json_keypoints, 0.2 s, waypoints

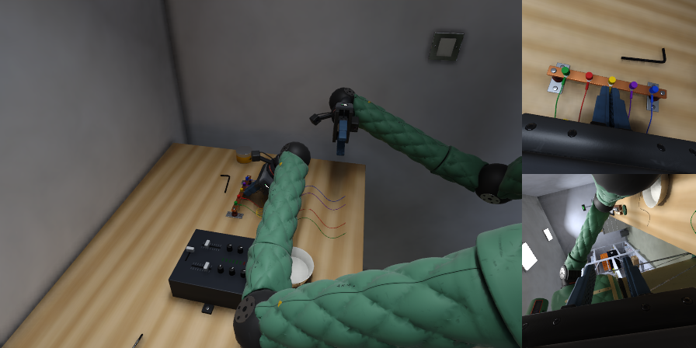R 696 16 234, -69 71 -14, 10 -10 -99, 41. L 888 203 35, 52 45 -72, 65 -76 0, 2. Camera 122 668 758, 67 -45 -59, -57 -82 -2
{"right": {"points": [778.9, -69.2, 250.9, 692.9, 18.9, 263.8, 699.0, 12.6, 203.3]}, "left": {"points": [825.2, 149.0, 121.2, 895.2, 195.0, 34.6, 880.5, 212.0, 34.6]}}

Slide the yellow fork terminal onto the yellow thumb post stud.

{"right": {"points": [778.9, -69.6, 250.8, 692.9, 18.6, 263.7, 699.0, 12.2, 203.1]}, "left": {"points": [825.7, 148.5, 120.4, 900.9, 188.6, 33.7, 875.7, 217.6, 33.9]}}
